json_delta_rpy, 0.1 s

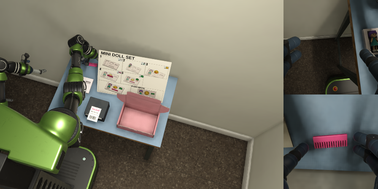R 676 -72 827, 0 0 -100, -15 99 0, 71, tips 0 -45 146, 12 44 146, -12 44 147. L 481 191 973, 56 -10 -82, -16 -99 0, 94, tips 0 56 145, 12 -55 147, -12 -55 146. Base. Camera -129 -522 2477, 38 5 -92, 27 -96 6

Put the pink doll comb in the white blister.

{"right": {"position": {"x": -0.1, "y": 0.2, "z": -1.2}}}
